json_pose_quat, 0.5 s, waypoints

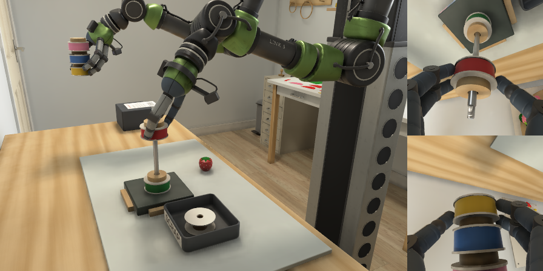R 727 -261 249, 58 35 -73, -52 86 0, 50, tips 0 -34 145, 12 34 147, -12 34 147. L 630 132 174, 37 -30 -88, 60 80 -2, 50, tips 0 34 145, 12 -33 146, -12 -34 147. Base. Camera 808 758 388, -39 -85 -34, -91 42 0
{"right": {"position": [0.727, -0.261, 0.249], "rotation": [0.353, -0.249, 0.897, 0.099], "gripper": 0.050, "thumb": [0.000, -0.034, 0.145], "index": [0.012, 0.034, 0.147], "middle": [-0.012, 0.034, 0.147]}, "left": {"position": [0.630, 0.132, 0.174], "rotation": [0.229, 0.307, 0.920, -0.085], "gripper": 0.050, "thumb": [0.000, 0.034, 0.145], "index": [0.012, -0.033, 0.146], "middle": [-0.012, -0.034, 0.147]}, "base": [0.000, 0.000, 0.000]}

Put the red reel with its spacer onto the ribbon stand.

{"right": {"position": [0.728, -0.261, 0.249], "gripper": 0.036, "thumb": [0.000, -0.021, 0.143], "index": [0.012, 0.022, 0.145], "middle": [-0.012, 0.022, 0.145]}, "left": {"position": [0.629, 0.133, 0.104], "rotation": [0.230, 0.307, 0.920, -0.085], "gripper": 0.035, "thumb": [0.000, 0.020, 0.142], "index": [0.012, -0.022, 0.144], "middle": [-0.012, -0.020, 0.144]}}
